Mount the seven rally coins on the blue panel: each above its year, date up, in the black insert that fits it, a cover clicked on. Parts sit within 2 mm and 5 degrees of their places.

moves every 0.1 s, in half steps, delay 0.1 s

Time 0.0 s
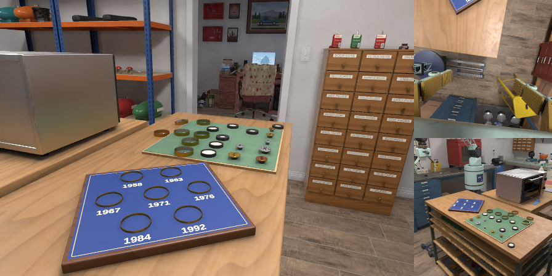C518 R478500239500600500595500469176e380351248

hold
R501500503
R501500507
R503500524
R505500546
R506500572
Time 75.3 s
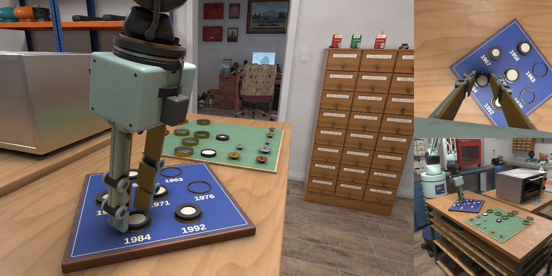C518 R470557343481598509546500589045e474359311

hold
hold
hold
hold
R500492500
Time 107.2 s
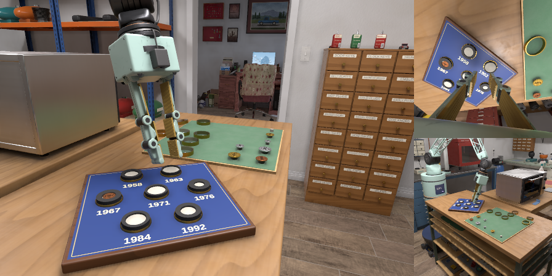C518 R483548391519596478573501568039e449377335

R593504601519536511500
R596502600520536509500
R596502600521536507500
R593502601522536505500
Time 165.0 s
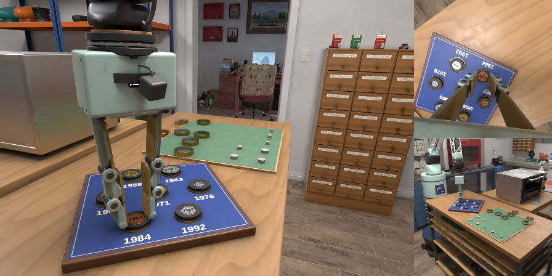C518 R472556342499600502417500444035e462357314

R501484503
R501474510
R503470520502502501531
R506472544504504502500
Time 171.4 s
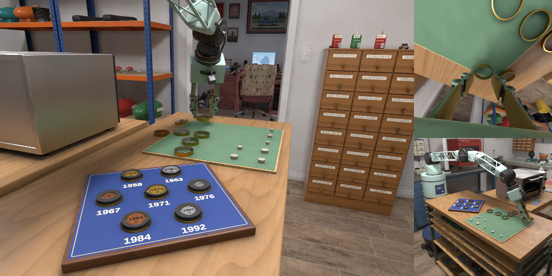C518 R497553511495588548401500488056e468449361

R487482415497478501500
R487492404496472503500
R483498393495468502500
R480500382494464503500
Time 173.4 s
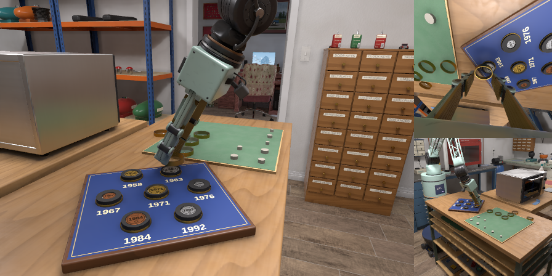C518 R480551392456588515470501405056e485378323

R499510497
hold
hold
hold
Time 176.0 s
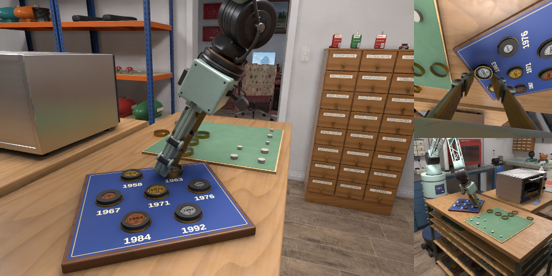C518 R479556391455588512472499404056e486382325

hold
hold
hold
R500492500
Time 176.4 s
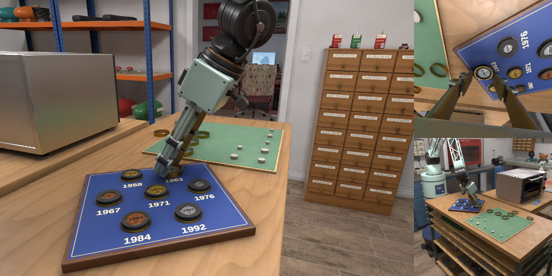C518 R480556391455589511472498404065e486383326

R499482502
R502470508499500497500
R505468521499498493500
R506472544495496484500
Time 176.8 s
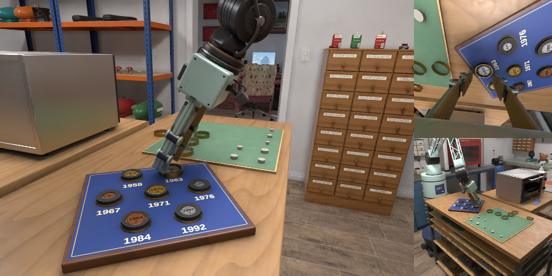C518 R480552392456589511472498404065e484379324

R507480570494494474500
R512492600491492463500
R514502612492490457500
R513510614493490455500
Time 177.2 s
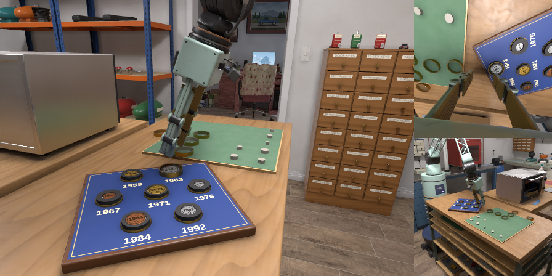C518 R482548408473596505477498403065e471382332

R513514601495492459500
R511512576499496468500
R507516549501498478500
R504512523502498488500
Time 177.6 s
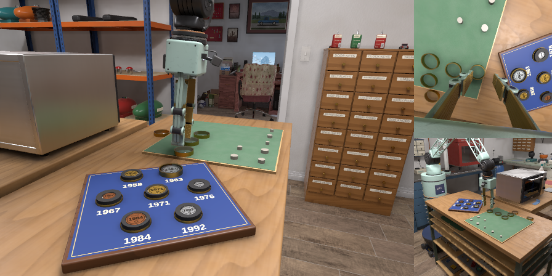C518 R484551425494600499481498402065e462389341

R501508510
hold
hold
R500500500501500498500
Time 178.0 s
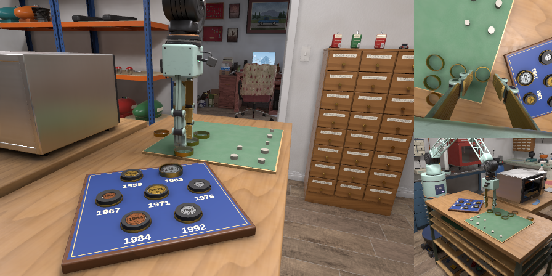C518 R484552428499600499482499402065e460391343

hold
R500500500
hold
hold
hold
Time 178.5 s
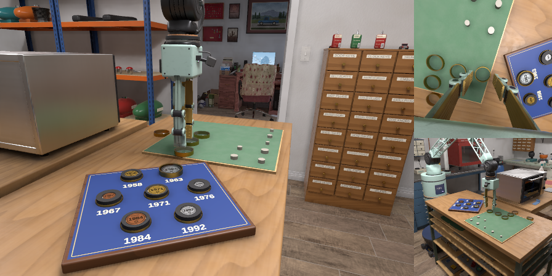C518 R484552428500600500482500402065e459391342

R500508500
R500518500
R502528501
R502530501
R500526500
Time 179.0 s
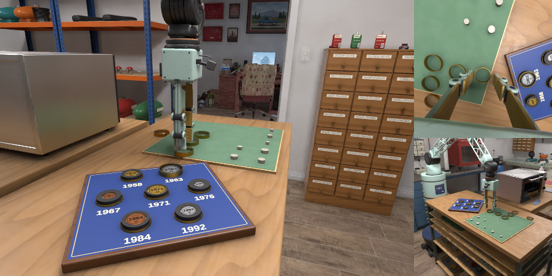C518 R484555428500600500482500402065e459393344

R498520499
R498510499
R500504500
hold
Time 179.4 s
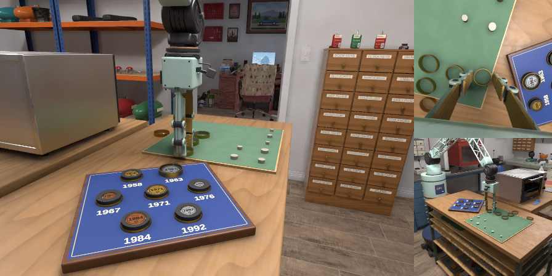C518 R484560428500600499482499402065e460395345

R500500500500500500483
hold
hold
hold
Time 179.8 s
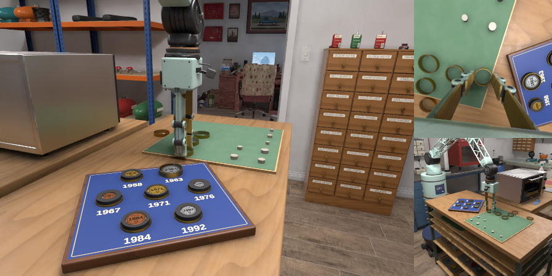C518 R484560428500600500482500402056e460395345

hold
hold
hold
R500500500500500500490
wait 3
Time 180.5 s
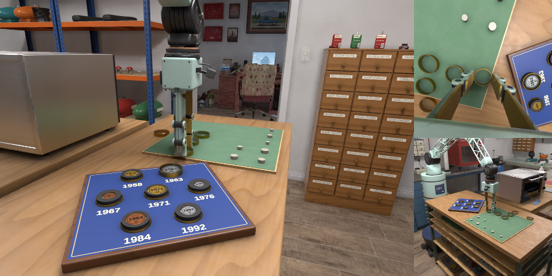C518 R484560428500600500482500402056e460395345

hold
R500488500
R500476500
R497460494
R489454483
R476458460
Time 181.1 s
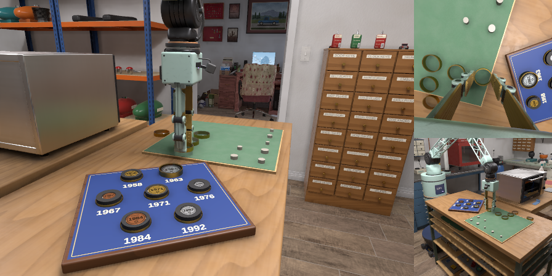C518 R484554427500600500482500402056e459390342

R463466439
R449484413
R439494398
R435502389497500501500
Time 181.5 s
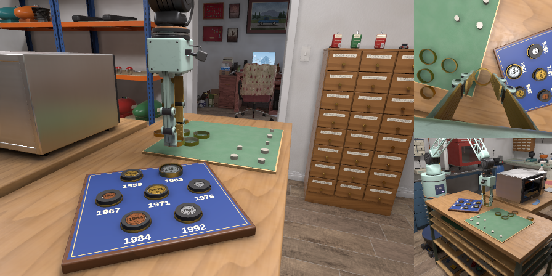C518 R477549416501600501482501402056e455379336

R435506389
R439512398
R449516415
R464518437
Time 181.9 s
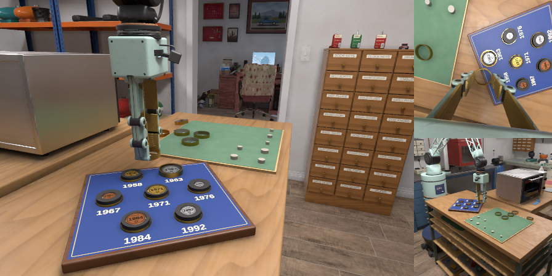C518 R463550392501600502482503402056e447366327

R476518460
R490514481
R496510495
R500504500
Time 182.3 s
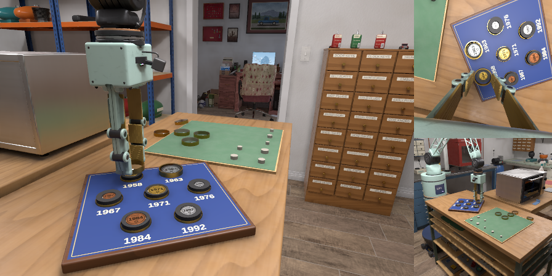C518 R459553384501600501482501402056e446366327

hold
hold
hold
hold
hold
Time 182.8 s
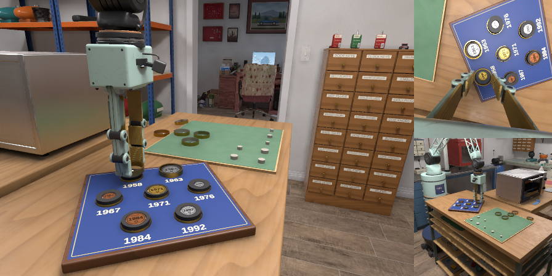C518 R459554384500600500482500402056e446366328

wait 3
R500506500499500502500
R500512500
R500516500499500502500
R500514500
R500512500
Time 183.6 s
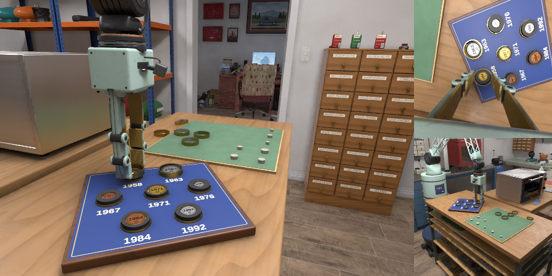C518 R458556384499600499482499402056e447368329

R500512500
R500510500
R500510500
R500512500
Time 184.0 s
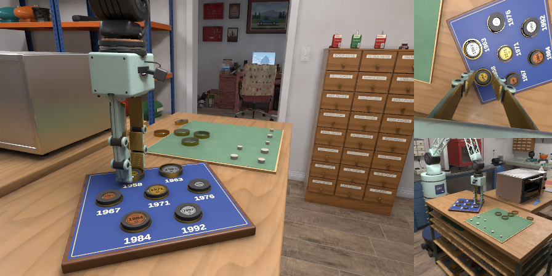C518 R459557384499600500482499402056e447369330

R500516500
hold
hold
R500514500
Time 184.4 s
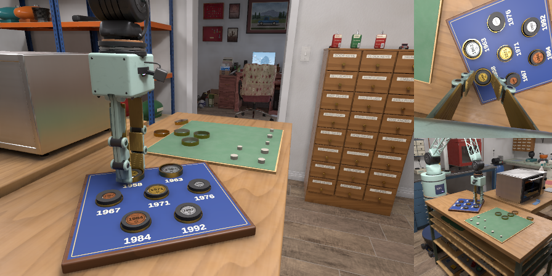C518 R458558384499600500482499402056e447369330

hold
R500512500
R500506500
R500500500499500502510
R500500500499500502509
hold
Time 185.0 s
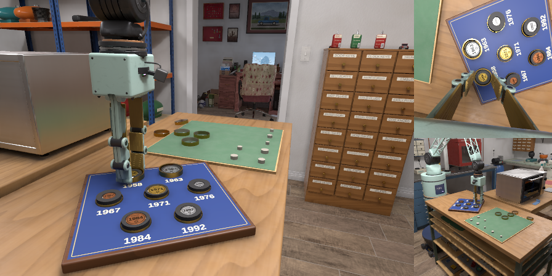C518 R459558384499600500482499402056e447369330

R500500500498500499500
hold
hold
hold
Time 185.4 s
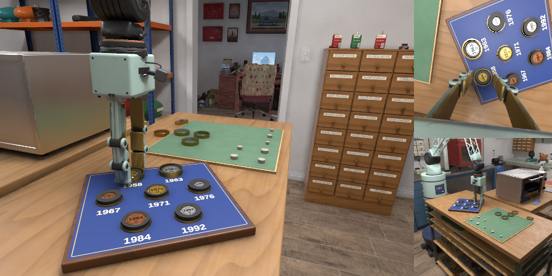C518 R458558384499600499482499402065e447369330

hold
R500490500
R499480502
R503468506
R508466518500498500500
